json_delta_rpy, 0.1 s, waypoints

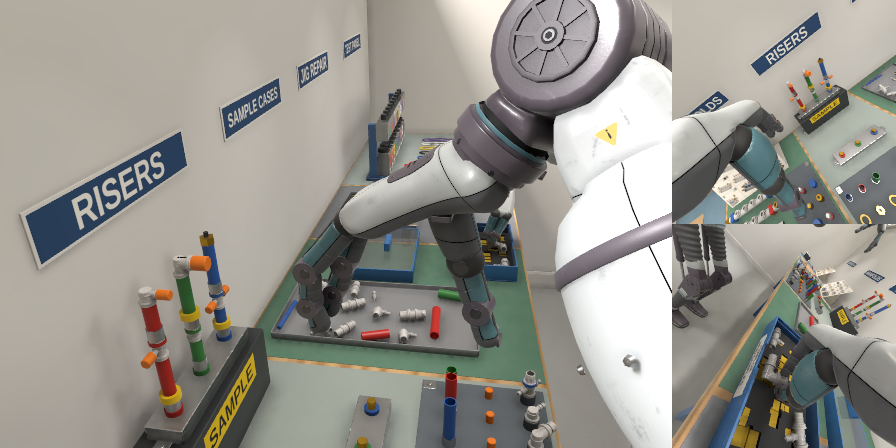R 566 -565 44, 25 5 -97, -2 100 4, 2, tips 22 43 153, 24 76 154, 9 55 84. L 584 418 445, 0 0 -100, -100 0 0, 119, tips 22 14 152, 30 -130 154, 6 -130 154. Base. Camera 494 798 714, 33 -85 -41, -94 -33 -6

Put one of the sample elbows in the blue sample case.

{"right": {"position": {"x": -1.1, "y": 0.0, "z": -3.8}, "rotation": {"roll": 0.0, "pitch": -0.1, "yaw": 0.0}, "grip": 0.00, "thumb": {"thumb_x": 0.1, "thumb_y": 3.8, "thumb_z": -0.9}, "index": {"index_x": 0.4, "index_y": -3.4, "index_z": -0.9}, "middle": {"middle_x": 0.0, "middle_y": 0.3, "middle_z": -0.2}}, "left": {"position": {"x": -0.7, "y": -0.2, "z": 0.0}, "rotation": {"roll": 0.2, "pitch": 0.2, "yaw": 0.0}}, "base": {"forward": 0.1, "left": -0.5, "turn_left": 0.0}}
